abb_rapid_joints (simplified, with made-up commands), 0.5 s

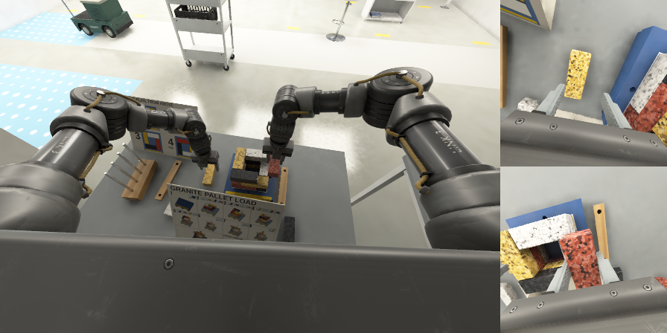R joints 85 10 -108 88 -72 -4 -5, 513 -86 206, 1 -1 -100, -12 -99 0, 45. L joints 79 22 -119 81 -56 -5 -33, 525 217 104, -1 0 -100, -6 -100 0, 68. Torso joints 922. Base. Camera 119 3 803, 52 2 -86, 4 -100 0
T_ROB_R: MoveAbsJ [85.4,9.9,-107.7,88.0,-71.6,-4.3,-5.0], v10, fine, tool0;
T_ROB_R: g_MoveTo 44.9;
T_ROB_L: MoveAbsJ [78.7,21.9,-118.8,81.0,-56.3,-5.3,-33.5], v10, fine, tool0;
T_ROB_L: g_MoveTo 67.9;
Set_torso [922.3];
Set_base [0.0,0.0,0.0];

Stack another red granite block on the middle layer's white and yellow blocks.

T_ROB_R: MoveAbsJ [84.3,5.6,-107.8,86.9,-71.4,-4.6,-2.3], v80, fine, tool0;
T_ROB_R: g_MoveTo 34.9;
T_ROB_L: MoveAbsJ [75.6,23.2,-120.1,77.8,-52.7,-6.0,-36.6], v80, fine, tool0;
Set_base [0.1,0.0,0.0];
